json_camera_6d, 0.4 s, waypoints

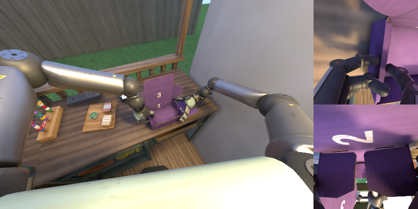R 127 37 736, -82 51 25, 31 77 -56, 126, tips 0 -94 132, 23 91 135, 0 93 134, -23 92 134. L -72 95 668, 10 49 86, 92 -37 10, 7, tips 0 46 144, 23 12 130, 0 21 98, -23 13 129. Base. Head -7 53. Camera 655, 0 -60 -80
{"right": {"position": [0.127, 0.037, 0.736], "rotation": [0.478, 0.387, 0.789, 0.306, 0.768, -0.562], "gripper": 0.126, "thumb": [0.000, -0.094, 0.132], "index": [0.023, 0.091, 0.135], "middle": [0.000, 0.093, 0.134], "ring": [-0.023, 0.092, 0.134]}, "left": {"position": [-0.072, 0.095, 0.668], "rotation": [-0.374, -0.785, 0.493, 0.922, -0.374, 0.104], "gripper": 0.007, "thumb": [0.000, 0.046, 0.144], "index": [0.023, 0.012, 0.130], "middle": [0.000, 0.021, 0.098], "ring": [-0.023, 0.013, 0.129]}, "base": [0.000, 0.000, 0.000], "head": [-0.125, 0.925]}

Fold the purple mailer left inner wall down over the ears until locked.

{"right": {"position": [0.127, 0.037, 0.737], "rotation": [0.479, 0.386, 0.789, 0.305, 0.769, -0.562], "gripper": 0.126, "thumb": [0.000, -0.093, 0.132], "index": [0.023, 0.092, 0.134], "middle": [0.000, 0.093, 0.134], "ring": [-0.023, 0.093, 0.135]}, "left": {"position": [-0.072, 0.098, 0.669], "rotation": [-0.375, -0.783, 0.496, 0.927, -0.324, 0.190], "gripper": 0.004, "thumb": [0.000, 0.044, 0.144], "index": [0.023, 0.014, 0.128], "middle": [0.000, 0.022, 0.098], "ring": [-0.023, 0.014, 0.128]}, "base": [0.000, 0.000, 0.000], "head": [-0.127, 0.927]}
